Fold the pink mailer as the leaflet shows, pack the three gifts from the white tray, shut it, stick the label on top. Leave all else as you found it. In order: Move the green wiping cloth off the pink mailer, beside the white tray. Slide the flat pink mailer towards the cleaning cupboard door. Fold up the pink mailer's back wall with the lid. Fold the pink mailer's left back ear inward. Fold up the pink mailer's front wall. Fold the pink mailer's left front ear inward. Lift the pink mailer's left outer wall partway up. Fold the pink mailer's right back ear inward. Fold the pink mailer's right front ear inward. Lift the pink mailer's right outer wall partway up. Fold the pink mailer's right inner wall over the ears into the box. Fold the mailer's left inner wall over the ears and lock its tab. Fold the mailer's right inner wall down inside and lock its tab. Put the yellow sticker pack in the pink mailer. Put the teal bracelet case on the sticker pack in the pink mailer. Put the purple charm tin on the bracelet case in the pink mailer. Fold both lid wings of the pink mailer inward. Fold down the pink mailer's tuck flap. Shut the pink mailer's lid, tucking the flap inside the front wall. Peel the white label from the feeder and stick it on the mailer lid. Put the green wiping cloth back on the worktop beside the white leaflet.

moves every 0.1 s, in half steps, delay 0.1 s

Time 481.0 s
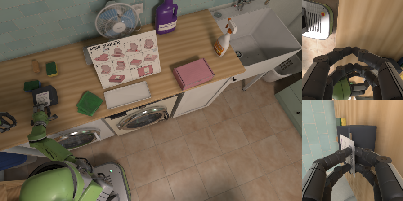C568 R346756346471542586514591460000t518492647i518508647m482509647r482490646e429717251 L320736313514599508451500587000t519505646i518492646m482495646r482508646e338695239

Rr500505500
Rt500503499i500495498m500497499r500502499
Rt500508497i500491496m500493496r500506497
Rt499511495i500487493m500488493r500511494
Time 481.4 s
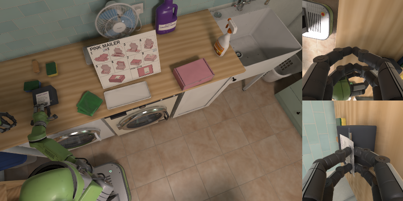C568 R346756346471542586514591460000t519492647i518506647m482506647r482492647e429717251 L320736313514599508451500587000t519505646i518492646m482495646r482508646e338695239

Rt500511495i500486493m500487493r500513494
Rr500512494
hold
hold
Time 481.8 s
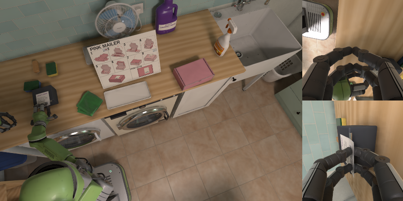C568 R346756346471542586514591460000t519493647i518505647m482505646r482493646e429717251 L320736313514599508451500587000t519505646i518492646m482495646r482508646e338695239

R501496496
R503484491
R505466485
R511442476497500501500
